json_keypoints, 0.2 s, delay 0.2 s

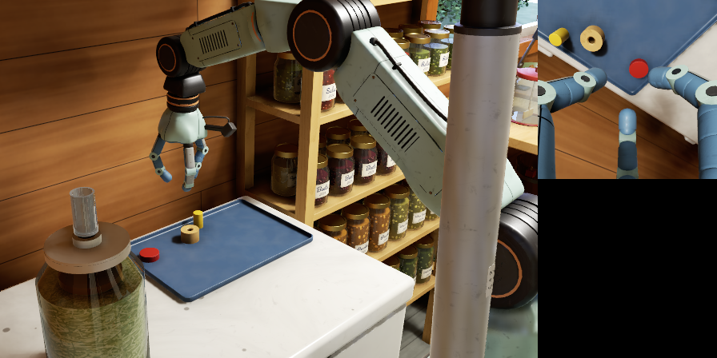R 643 24 1039, 7 -1 -100, -15 99 -2, 42, tips 0 -29 147, 26 15 147, -25 15 146. Base. Camera -279 697 1562, 64 -64 -42, -70 -72 3
{"arm": {"points": [634.7, 25.1, 1159.0, 647.7, -6.5, 1039.9, 638.6, 55.1, 1038.8], "thumb": [0.0, -29.1, 146.7], "index": [25.8, 14.5, 146.9], "middle": [-24.8, 14.6, 146.0]}, "base": [0.0, 0.0, 0.000]}

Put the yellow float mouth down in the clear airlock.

{"arm": {"points": [684.8, -39.0, 1103.3, 702.6, -71.3, 984.9, 690.8, -9.9, 982.9], "thumb": [0.0, -28.5, 146.2], "index": [25.8, 14.4, 147.0], "middle": [-25.2, 14.7, 146.1]}, "base": [-0.1, 0.2, 0.000]}
